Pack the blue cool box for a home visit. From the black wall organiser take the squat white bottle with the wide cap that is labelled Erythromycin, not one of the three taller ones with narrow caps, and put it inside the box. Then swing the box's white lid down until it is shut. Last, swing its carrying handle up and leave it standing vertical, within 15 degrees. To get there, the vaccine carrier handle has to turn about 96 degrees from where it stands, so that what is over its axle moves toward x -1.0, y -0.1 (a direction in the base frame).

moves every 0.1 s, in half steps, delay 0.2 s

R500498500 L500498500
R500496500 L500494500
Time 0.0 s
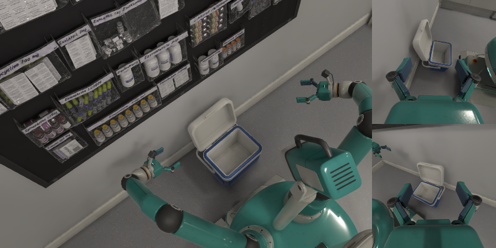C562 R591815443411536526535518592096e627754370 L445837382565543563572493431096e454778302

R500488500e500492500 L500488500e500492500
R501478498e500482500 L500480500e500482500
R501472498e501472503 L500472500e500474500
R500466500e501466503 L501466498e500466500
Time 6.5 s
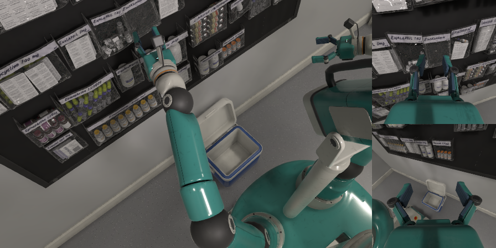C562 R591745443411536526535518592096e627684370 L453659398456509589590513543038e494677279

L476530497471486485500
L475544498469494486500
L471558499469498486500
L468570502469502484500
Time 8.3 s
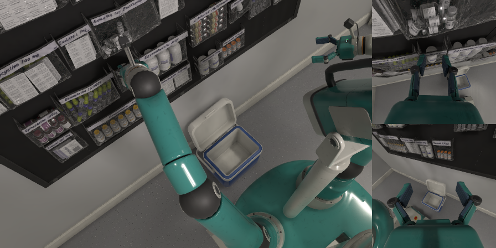C562 R591745443411536526535519592096e627684370 L436690397462559571591511540038e487681295

L493502517
L484504531498502499500
L477508539
L477510539499500497500
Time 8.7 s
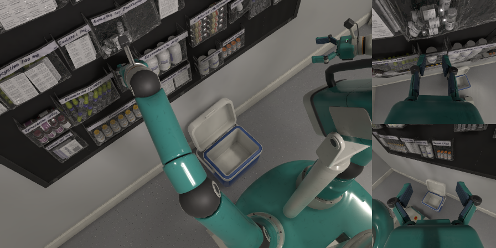C562 R591745443411536526535518592096e627684370 L435691400462560571591511539038e486682300

L482510530499500497500
L487512521498500499500
L489516513496498499500
L493518508497498497500
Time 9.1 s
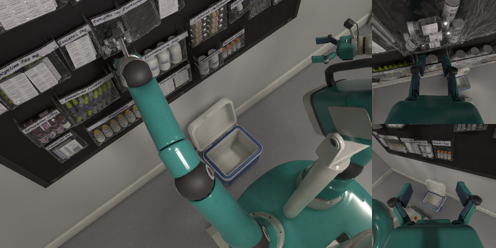C562 R591745443411536526535519592096e627684370 L430693407463561570592511539038e483687309

L501514498497500497500
L508516488
L512518481496500499500
L512522481494500498500
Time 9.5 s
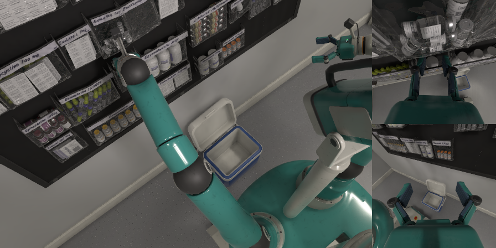C562 R591745443411536526535519592096e627684370 L430696408464563569592509539038e483687309

L509528486
L507528492
L503528497
L497526503
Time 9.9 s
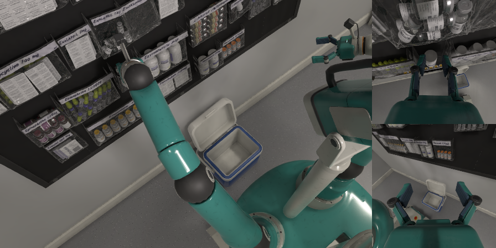C562 R591745443411536526535519592096e627684370 L433699404465564568592509539038e484684304

L494526506
L494526506
L496526507
L495524509
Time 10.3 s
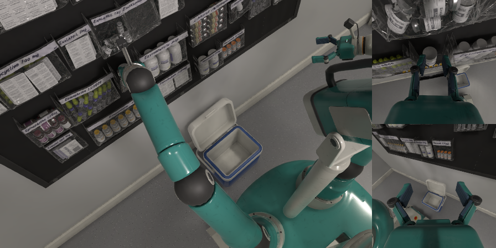C562 R591745443411536526535519592096e627684370 L432703405465564568592509539038e483685304

L496520505502494492500
L497506501507488485500
L499504502508484482500
L499502502507484483508
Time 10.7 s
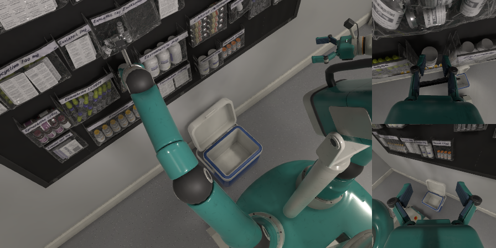C562 R591745443411536526535518592096e627684370 L431706406465565568590504542038e482685305

L495506503503484497500
L492508504496484511500
L493510502493484517500
L487510500493484517500
